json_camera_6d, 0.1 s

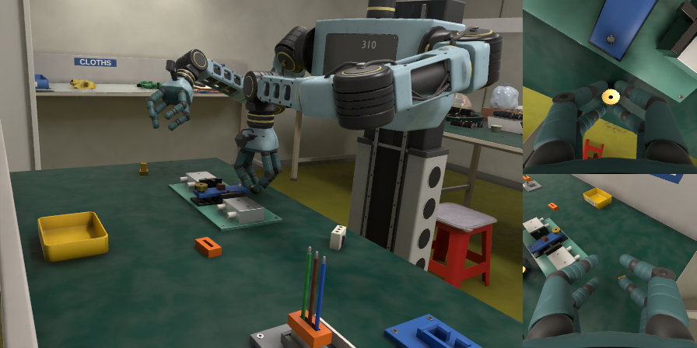R -245 -135 1111, -23 76 -60, -97 -13 22, 25, tips 19 -21 131, 19 21 131, -19 21 131, -19 -21 131. L -10 23 1032, -6 96 26, -86 -18 47, 8, tips 19 14 130, 19 -11 130, -19 -11 130, -19 11 130. Base. Camera 319, 6 -96 -27
{"right": {"position": [-0.245, -0.135, 1.111], "rotation": [-0.089, -0.632, -0.770, -0.968, -0.127, 0.216], "gripper": 0.025, "thumb": [0.019, -0.021, 0.131], "index": [0.019, 0.021, 0.131], "middle": [-0.019, 0.021, 0.131], "ring": [-0.019, -0.021, 0.131]}, "left": {"position": [-0.010, 0.023, 1.032], "rotation": [-0.500, 0.200, -0.843, -0.864, -0.180, 0.470], "gripper": 0.008, "thumb": [0.019, 0.014, 0.130], "index": [0.019, -0.011, 0.130], "middle": [-0.019, -0.011, 0.130], "ring": [-0.019, 0.011, 0.130]}, "base": [0.000, 0.000, 0.000]}

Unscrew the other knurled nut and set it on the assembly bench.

{"right": {"position": [-0.245, -0.135, 1.111], "rotation": [-0.088, -0.632, -0.770, -0.968, -0.128, 0.216], "gripper": 0.025, "thumb": [0.019, -0.021, 0.131], "index": [0.019, 0.021, 0.131], "middle": [-0.019, 0.021, 0.131], "ring": [-0.019, -0.021, 0.131]}, "left": {"position": [-0.009, -0.005, 1.025], "rotation": [-0.748, 0.131, -0.651, -0.661, -0.233, 0.713], "gripper": 0.010, "thumb": [0.019, 0.015, 0.131], "index": [0.019, -0.015, 0.131], "middle": [-0.019, -0.015, 0.131], "ring": [-0.019, 0.015, 0.131]}, "base": [0.000, 0.000, 0.000]}
